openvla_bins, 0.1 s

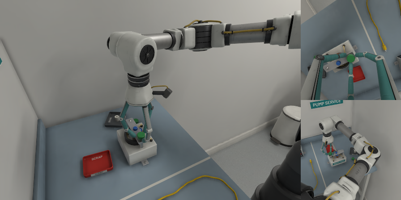R -32 119 593, 0 83 56, -53 47 -71, 33, tips 0 -23 199, 20 12 199, -20 11 200. Base. Camera 550, 0 -83 -56

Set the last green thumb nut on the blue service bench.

128 128 128 128 127 127 47 128 129 128 128 127 128 129 127 128 128 128 128
